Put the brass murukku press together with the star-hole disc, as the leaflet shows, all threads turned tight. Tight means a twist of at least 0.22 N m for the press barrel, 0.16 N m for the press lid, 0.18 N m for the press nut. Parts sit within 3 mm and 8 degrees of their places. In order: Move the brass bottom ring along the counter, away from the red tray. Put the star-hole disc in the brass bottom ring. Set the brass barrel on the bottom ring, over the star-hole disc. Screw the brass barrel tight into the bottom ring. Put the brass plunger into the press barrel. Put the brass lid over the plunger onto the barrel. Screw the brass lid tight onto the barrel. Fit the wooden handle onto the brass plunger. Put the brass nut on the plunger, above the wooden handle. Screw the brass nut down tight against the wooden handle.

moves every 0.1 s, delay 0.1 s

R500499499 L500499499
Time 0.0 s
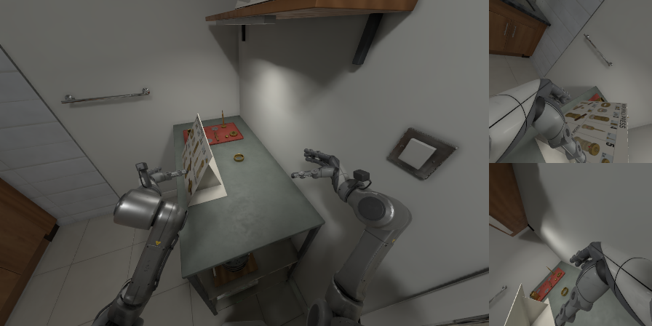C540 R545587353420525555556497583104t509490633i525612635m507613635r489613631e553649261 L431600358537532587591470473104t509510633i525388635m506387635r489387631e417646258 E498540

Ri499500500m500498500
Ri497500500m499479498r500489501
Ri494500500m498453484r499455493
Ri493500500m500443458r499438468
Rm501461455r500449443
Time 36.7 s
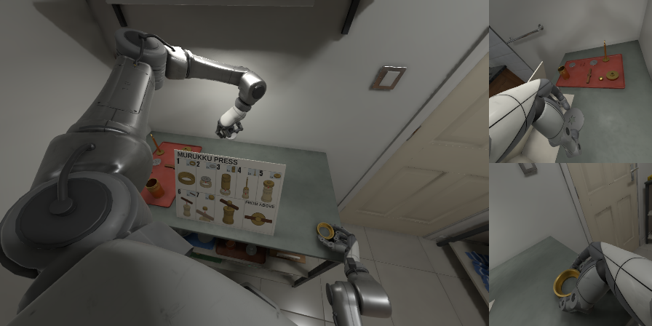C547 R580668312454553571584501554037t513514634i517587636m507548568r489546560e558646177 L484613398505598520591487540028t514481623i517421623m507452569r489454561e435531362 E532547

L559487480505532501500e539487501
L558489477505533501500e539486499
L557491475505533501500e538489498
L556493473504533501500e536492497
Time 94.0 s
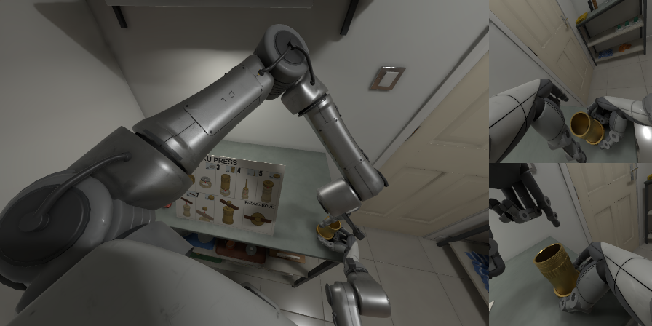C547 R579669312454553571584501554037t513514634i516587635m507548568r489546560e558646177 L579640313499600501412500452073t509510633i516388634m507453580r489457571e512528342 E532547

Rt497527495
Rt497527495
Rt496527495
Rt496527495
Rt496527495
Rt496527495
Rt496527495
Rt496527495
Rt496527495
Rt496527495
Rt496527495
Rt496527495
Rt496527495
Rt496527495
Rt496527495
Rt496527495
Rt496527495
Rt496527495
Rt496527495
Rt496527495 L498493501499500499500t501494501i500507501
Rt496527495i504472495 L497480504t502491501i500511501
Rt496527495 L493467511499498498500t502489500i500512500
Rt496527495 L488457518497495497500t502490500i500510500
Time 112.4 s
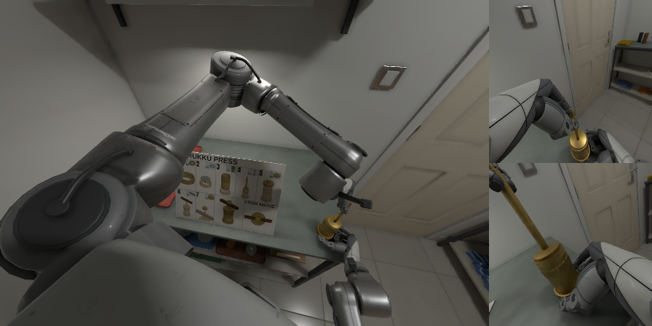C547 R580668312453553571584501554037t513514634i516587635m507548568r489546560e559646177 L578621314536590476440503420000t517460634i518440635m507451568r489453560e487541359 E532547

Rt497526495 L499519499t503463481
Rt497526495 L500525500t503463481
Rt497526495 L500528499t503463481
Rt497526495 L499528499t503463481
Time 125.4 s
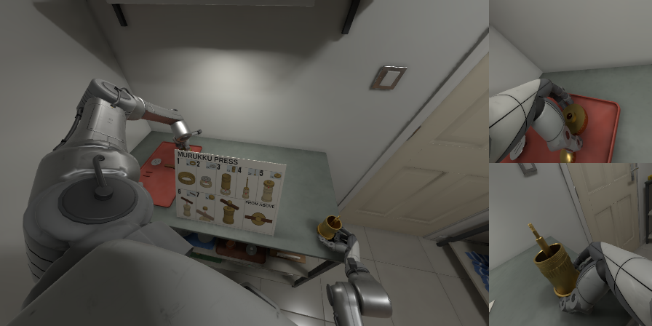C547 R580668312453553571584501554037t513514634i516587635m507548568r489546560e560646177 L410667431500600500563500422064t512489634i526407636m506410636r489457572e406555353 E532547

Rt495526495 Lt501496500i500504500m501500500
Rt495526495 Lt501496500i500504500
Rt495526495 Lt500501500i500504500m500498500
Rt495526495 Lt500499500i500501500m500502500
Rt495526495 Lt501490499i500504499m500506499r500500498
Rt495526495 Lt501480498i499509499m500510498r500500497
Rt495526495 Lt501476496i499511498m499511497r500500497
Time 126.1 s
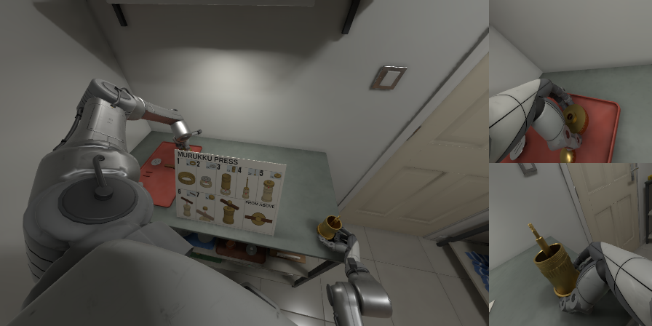C547 R580668312453553571584501554037t513514634i516587635m507548568r489546560e560646177 L410667431500600500563500422056t513484634i526412635m507413635r489457570e406555353 E532547

Rt495526495 L501497499t501478496i499511499r500500497
Rt495526495 L502490498t501477496i499513499m500513498r500500497
Rt495526495 L504479496t501477496r500500497
Rt495526495 L512468490501499499500t501477496r500500497
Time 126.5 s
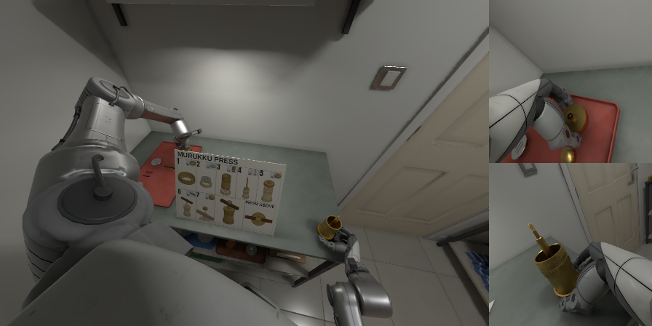C547 R580668311453553571584501555037t513514634i516587635m507548568r489546560e560646176 L410664431500600500563500422054t513484634i526413635m507413635r489457566e405554352 E532547

Rt495526495 L522461483502499499500t501476495r500499497
Rt495526495 L532458477503500499500t501476496r500499497
Rt495526495 L538458474504500498500t501476496r500499497
Rt495526495 L542458472504500497500t501476496r500499498
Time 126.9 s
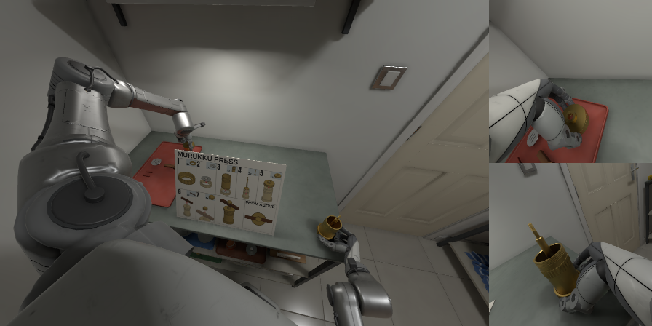C547 R580668312453553571584501555037t513514634i516587635m507548568r489546560e560646177 L421649424501600504563502423054t513484634i526413635m507413636r489456562e400542349 E532547

Rt495526495 L543459471504500497500t501476495e496477493
Rt495526495 L543460471504500497500t501476495r500498499
Rt495526495 L544462471504500497500t501476495
Rt495526495 L545463470503500497500t501476496
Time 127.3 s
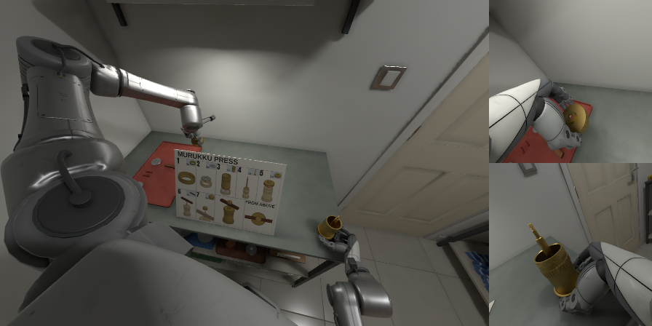C547 R580668312453553571584501554037t513514634i516587635m507548568r489546560e560646177 L441630411506599512564505423054t513484634i526413635m507414636r489453560e396531345 E532547

Rt495526495 L546463470503500496500t501476496
Rt495526495 L546464470503500496500t501476496
Rt495526495 L546465470503501496500t501476496
Rt495526495 L547467469502501495500t501476495
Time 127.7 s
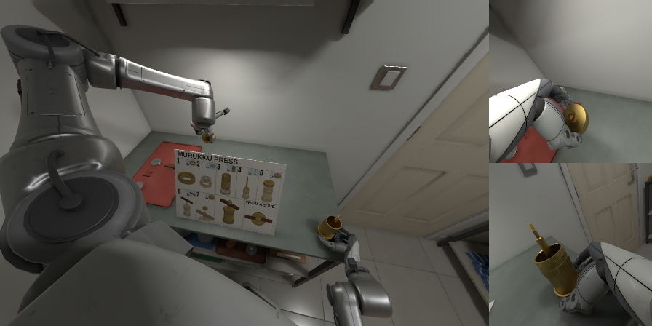C547 R580668312453553571584501554037t513514634i516587635m507548568r489546560e560646177 L457617401511598517564506423054t513484634i526413636m507414636r489453560e398527345 E532547

Rt495526495 L548468469501500495500t501476495e521489511
Rt495526495 L548469469501500495500t501476495e526489513
Rt495526495 L550469469500501495500t501476496e529491514
Rt495526495 L550471468499501495500t501476496e531491514
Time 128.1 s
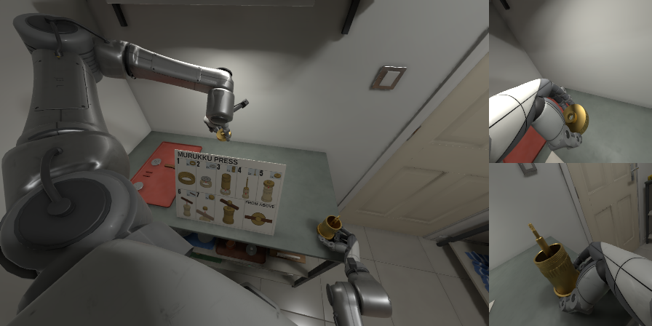C547 R580668312453553571584501554037t513514634i516587635m507548568r489546560e560646177 L477604389518596520564504423054t513484634i526413636m507414636r489453560e405523349 E532547

Rt495526495 L550473468499501495500t501476496e536491515
Rt495526495 L550476468498501495500t501476496e541490514
Rt495526495 L551477467497501496500t501476496
Rt495526495 L552479466496499497500t501476495
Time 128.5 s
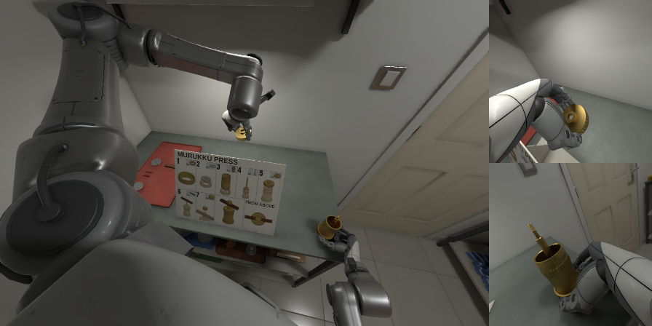C547 R580668312453553571584501554037t513514634i516587635m507548568r489546560e560646177 L498593376525595518563498422054t513484634i526413636m507414636r489453560e419519354 E532547

Rt495526495 L553482466495497497500t501476495
Rt495526495 L553486466493492497500t501476496
Rt495526495 L553489466491487498500t501476496e565497506
Rt495526495 L553493464489482499500t501476496e571491499
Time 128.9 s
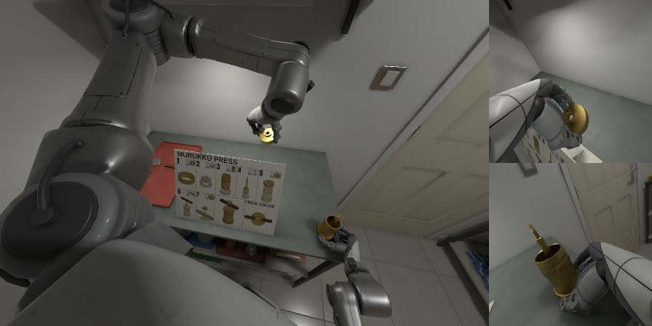C547 R580668312453553571584501554037t513514634i516587635m507548568r489546560e560646177 L520587362528595512569489429054t513484634i526413636m507414636r489453560e442517359 E532547

Rt495526495 L553497464488477500500t501476496e573485490
Rt495526495 L551502464488473501500t501476496e571492487
Rt495526495 L547506466488470502500t501476496e566499484
Rt495526495 L543510469488468503500t501476496e559508485
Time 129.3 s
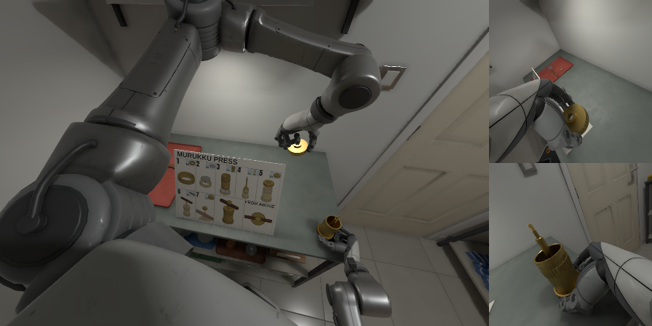C547 R580668312453553571584501554037t513514634i517587635m507548568r489546560e559646177 L542587347523597505590481460054t513484634i526413636m507414636r489453560e472513357 E532547

Rt495526495 L539513471490467504500t501476496e551519487
Rt495526495 L535516472491467504500t501476495e545527489
Rt495526495 L532520473492467504500t501476495
Rt495526495 L530523474494467504500t501476496
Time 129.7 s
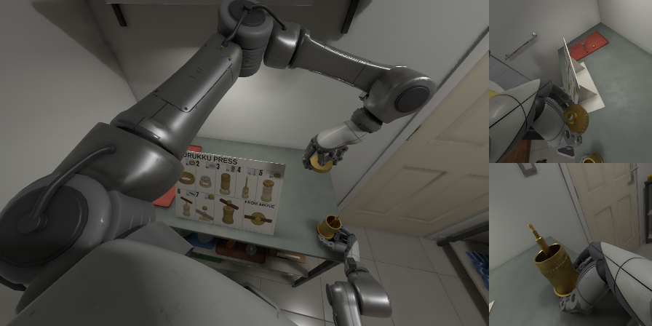C547 R579668312453553571584501554037t513514634i517587635m507548568r489546560e559646177 L558592334515599501598485509054t513484634i526413636m507414636r489453560e495519350 E532547

Rt495526495 L529526475495467505500t501476496
Rt495526495 L527529476496467505500t501476496
Rt495526495 L526532476497467504500t501476496
Rt495526495 L522535477498468504500t501476496
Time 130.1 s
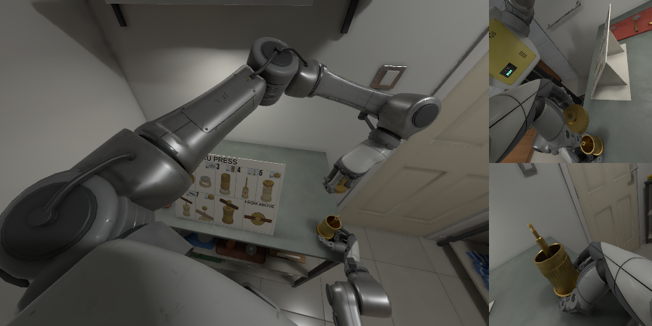C547 R579668312453553571584501554037t513514634i517587635m507548568r489546560e559646177 L570604323506600500584495554054t513484634i526413636m507414636r489453560e509533346 E532547

Rt495526495 L519538479499470503500t500476496
Rt495526495 L515537484499476502500t500476495
Rt495526495 L511534488500482501500t500476495
Rt495526495 L506528493500488500500t500476496
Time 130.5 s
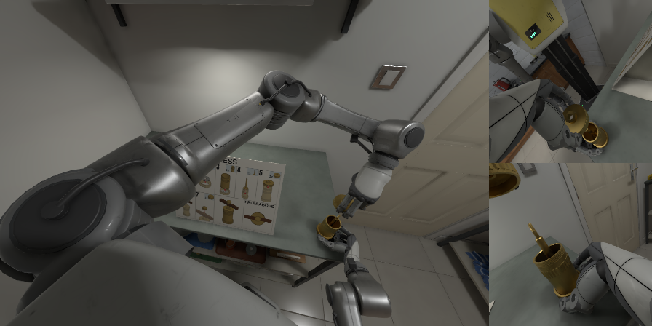C547 R579668312453553571584501554037t513514634i517587635m507548568r489546560e558646177 L578619315501600499557500582054t513484634i526413636m507414636r489453560e515547343 E532547

Rt495526495 L502522497500494500500t500476496
Rt495526495 L499513499500497500500t500476496
Rt495526495 Lt500476496
Rt495526495 L498500500500500499500t500476495
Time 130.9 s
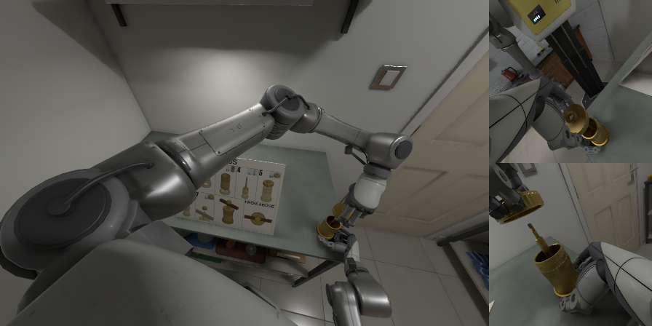C547 R579668312453553571584501554037t513514634i517587635m507548568r489546560e559646177 L580627313500600500549501587054t513484634i526413636m507414636r489453560e516554341 E532547

Rt495526495 Lt500476495
Rt495526495 Lt500476495
Rt495526495 L498500500t500476496
Rt495526495 L498502499t500476496
Rt495526495 L498504499t500476496
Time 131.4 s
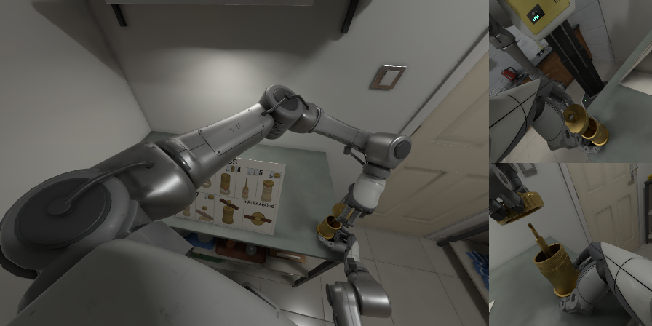C547 R579668312453553571584501554037t513514634i517587635m507548568r489546560e559646177 L579628313500600500549500587054t513484634i526413636m507414636r489453560e515554342 E532547

Rt495526495 L498505499501500499500t500476496
Rt495526495 L498506499t500476496
Rt495526495 L498508499t500476495
Rt495526495 L499512499t500476495
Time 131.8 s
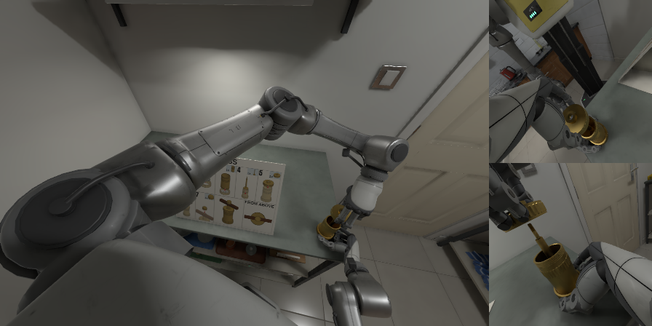C547 R579668312453553571584501554037t513514634i517587635m507548568r489546560e559646177 L579630313501600500549499587054t513484634i526413636m507414636r489453560e515555342 E532547

Rt495526495 L499515500t500476496
Rt495526495 L499515500t500476496
Rt495526495 L499514499t500476496
Rt495526495 L499513499t500476496
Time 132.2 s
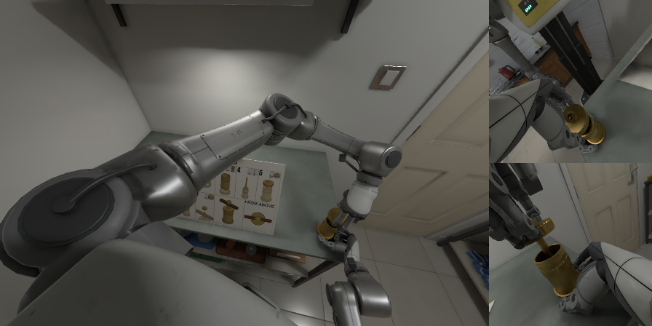C547 R579668312453553571584501554037t513514634i517587635m507548568r489546560e559646177 L579636313501600500549499587054t513484634i526413636m507414636r489453560e516559341 E532547

Rt495526495 L498513499t500476495
Rt495526495 L498511500t500476495
Rt495526495 L499509500t500476496
Rt495526495 L499507500t500476496
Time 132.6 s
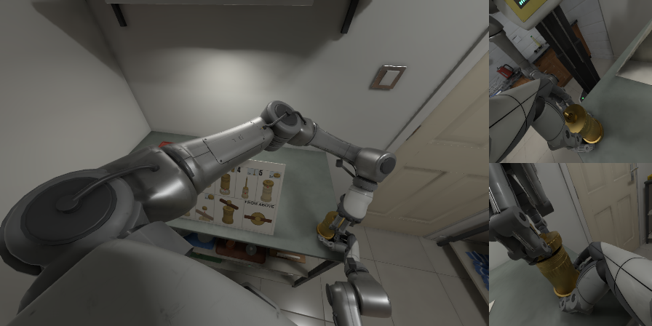C547 R579668312453553571584501554037t513514634i517587635m507548568r489546560e559646177 L579642313501600500549499587054t513484634i526413636m507414636r489453560e516563340 E532547

Rt495526495 L499507499t500476496
Rt494526495 Lt500476496m500512497
Rt494526495 Lt500476495
Rt494526495 Lt500476495
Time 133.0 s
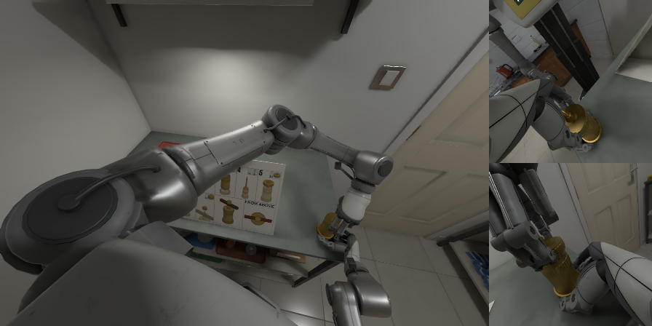C547 R580668312453553571584501554037t513514634i516587635m507548568r489546560e559646177 L579645313501600500549499587054t513484634i526413636m507414635r489453560e517565339 E532547

Rt494526495 Lt500476495
Rt494526495 Lt500476496
Rt494526495 L499502500500508500500t500476496
Rt494526495 L499502500501518500500t500476496
Rt494526495 L499502500501533500500t500476496
Rt494526495 L499502499501547500500t500476496
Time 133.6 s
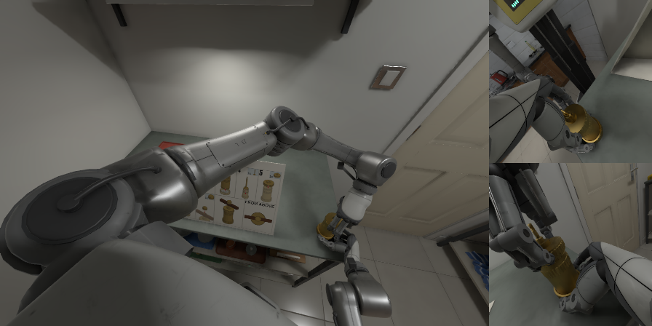C547 R580668312453553571584501554037t513514634i516587635m507548568r489546560e559646177 L580645313501600500559500580054t513484634i526413636m507414635r489453560e520565337 E532547

Rt494526495 L499502499501554500500t500476496
Rt494526495 L498502499502556500500t500476496e521490475
Rt494526495 L498502500502557500500t500476496e514492483
Rt494526495 L498502500501557500500t500476496m500511498e507494492
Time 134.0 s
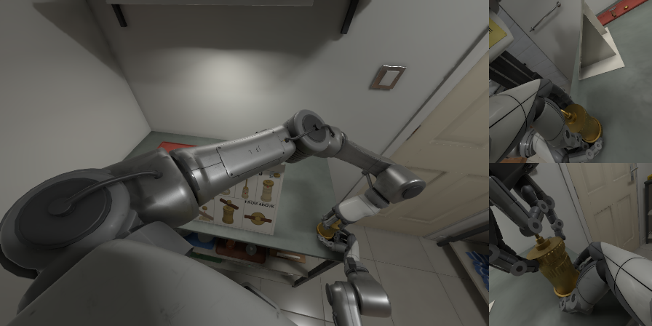C547 R579668312454552571584501554037t513514634i516587635m507548568r489546560e558646178 L579645313501600499598499520054t513484634i526413635m507414635r489453560e529561326 E532547

Rt494526495 L498502500501556500500t500476496i498512499e502491499
Rt494526495 L498502500501556500500t500476496
Rt494526495 L498502500501556500500t500475496
Rt494526495 L498502501501557500500t500475496e494477510
